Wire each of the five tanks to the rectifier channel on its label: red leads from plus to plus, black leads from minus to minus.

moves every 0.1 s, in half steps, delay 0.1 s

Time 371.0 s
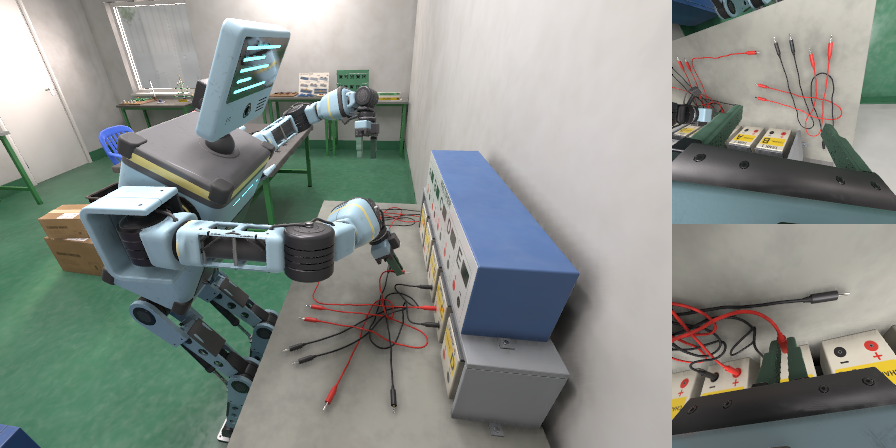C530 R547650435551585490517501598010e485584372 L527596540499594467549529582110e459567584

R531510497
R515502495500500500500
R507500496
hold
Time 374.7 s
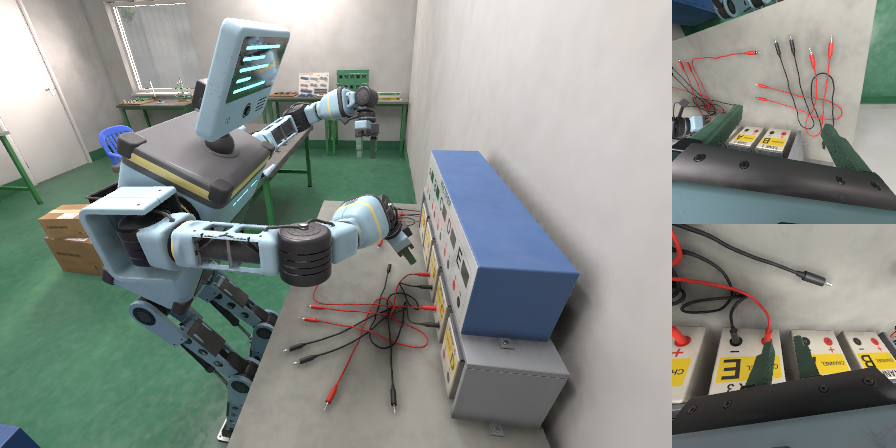C530 R552641440550585518467500594027e484581367 L527596539499594467549530582110e459567584

R469502534501426502500e495516478
R468504533500426500500e495520485
R468502530499428498500e499522498
R469510529500434500500e501528507
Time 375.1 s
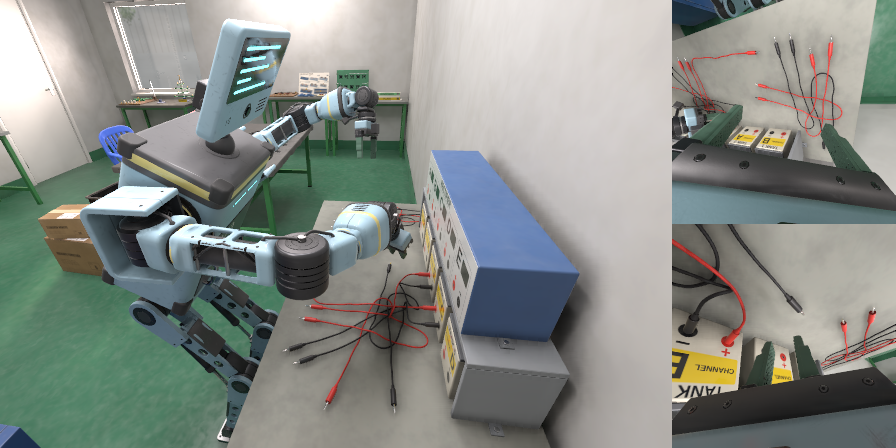C530 R545641447533585541422500562027e483584363 L527596539499594467549530582110e459567584

R471522525500442500500
R480528514499460498500
R492524506499480498500
R497518503500492500500
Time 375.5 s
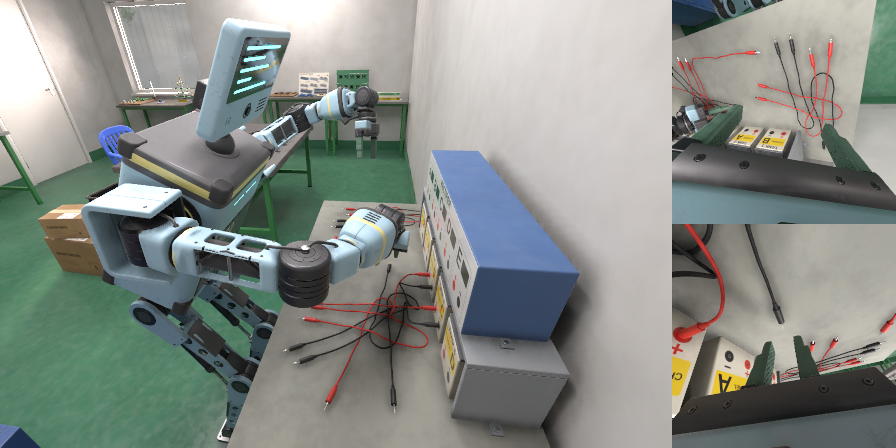C530 R540646451516585550405500530027e483590364 L527596539499594467549530582110e459567584

R498510501
hold
hold
hold
R503524497
